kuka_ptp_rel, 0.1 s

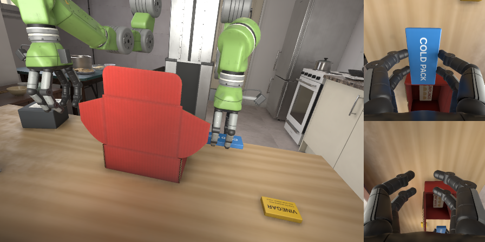R joints 6 21 56 37 127 147 -62, 613 -224 924, 3 10 -99, -100 1 -3, 34, tips 19 -25 146, 18 25 146, -18 25 147, -18 -25 146. L joints 0 -3 62 56 117 151 -62, 531 198 863, 1 0 -100, 100 1 1, 49, tips 19 30 146, 18 -35 146, -18 -35 146, -18 31 146. Torso joints 659. Base. Camera 1007 158 1103, -91 -14 -40, -19 98 9

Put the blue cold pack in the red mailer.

R: PTP_REL {A1 0.01, A2 -0.09, A3 -0.30, A4 0.27, A5 0.22, A6 -0.28, A7 0.21}
R: GRIP(33.7)
L: PTP_REL {A1 -3.17, A2 0.89, A3 -0.72, A4 -0.57, A5 0.83, A6 -1.03, A7 4.01}
L: GRIP(34.8)
SET_torso({t1 1.9})
